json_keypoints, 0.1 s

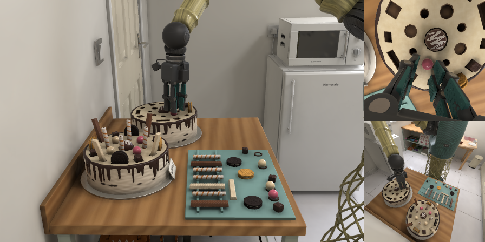R 697 -353 121, 4 -1 -100, -85 -52 -3, 29. Base. Camera 1002 799 512, -26 -90 -35, -96 28 -2
{"arm": {"points": [691.3, -352.1, 240.4, 717.5, -340.8, 121.3, 675.6, -366.2, 119.7]}, "base": [0.0, 0.0, 0.000]}

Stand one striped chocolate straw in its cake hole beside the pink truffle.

{"arm": {"points": [670.5, -307.9, 248.8, 709.4, -299.5, 133.0, 670.7, -329.2, 128.2]}}
